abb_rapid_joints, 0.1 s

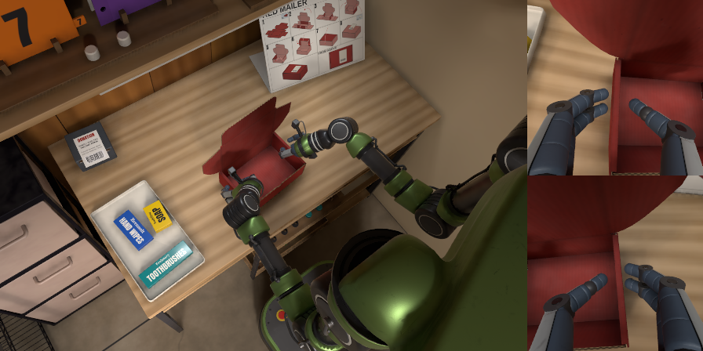R joints -7 -4 98 43 -67 72, 548 -98 909, 54 5 -84, 8 -100 0, 23, tips 0 -19 144, 12 21 147, -12 21 146. L joints -4 -9 102 43 -62 76, 528 128 907, 55 0 -84, 6 -100 4, 28, tips 0 28 144, 12 -17 146, -12 -17 146. Torso joints 745. Base. Camera 121 432 2094, 30 -31 -90, -59 -80 8
T_ROB_R: MoveAbsJ [-6.7,-4.1,98.1,43.3,-67.1,72.0], vmax, fine, tool0;
T_ROB_R: g_MoveTo 23.0;
T_ROB_R: Set_thumb [0.0,-19.1,143.9];
T_ROB_R: Set_index [11.5,21.3,146.9];
T_ROB_R: Set_middle [-11.5,20.5,146.3];
T_ROB_L: MoveAbsJ [-4.1,-9.1,102.1,43.2,-61.7,75.6], vmax, fine, tool0;
T_ROB_L: g_MoveTo 28.2;
T_ROB_L: Set_thumb [0.0,28.1,143.8];
T_ROB_L: Set_index [11.5,-17.4,145.6];
T_ROB_L: Set_middle [-11.5,-17.0,145.5];
Set_torso [745.1];
Set_base [0.0,0.0,0.0];

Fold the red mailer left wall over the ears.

T_ROB_R: MoveAbsJ [-4.2,4.8,95.7,48.1,-88.0,87.3], vmax, fine, tool0;
T_ROB_R: g_MoveTo 27.4;
T_ROB_R: Set_thumb [0.0,-22.3,144.9];
T_ROB_R: Set_index [11.5,22.5,146.3];
T_ROB_R: Set_middle [-11.5,23.4,146.7];
T_ROB_L: MoveAbsJ [-1.5,-1.0,101.7,46.8,-82.9,91.4], vmax, fine, tool0;
T_ROB_L: g_MoveTo 32.1;
T_ROB_L: Set_thumb [0.0,26.1,145.8];
T_ROB_L: Set_index [11.5,-22.3,146.5];
T_ROB_L: Set_middle [-11.5,-22.2,145.9];
Set_base [-0.1,0.1,0.0];
